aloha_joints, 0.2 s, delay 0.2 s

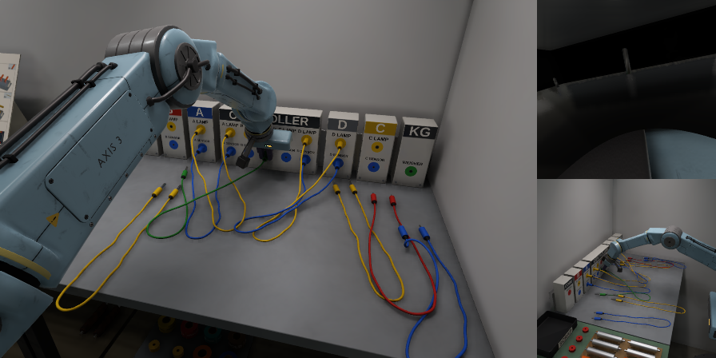R joints -1 63 -11 55 10 39 -25, 838 -39 873, 50 0 -87, 0 -100 -1, 11. Torso joints 493. Base. Camera 38 -249 1238, 86 21 -47, 24 -97 1
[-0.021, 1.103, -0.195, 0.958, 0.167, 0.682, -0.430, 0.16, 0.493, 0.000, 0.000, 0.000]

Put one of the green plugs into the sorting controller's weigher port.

[-0.021, 1.096, -0.192, 0.973, 0.168, 0.669, -0.436, 0.32, 0.493, 0.000, 0.000, 0.000]
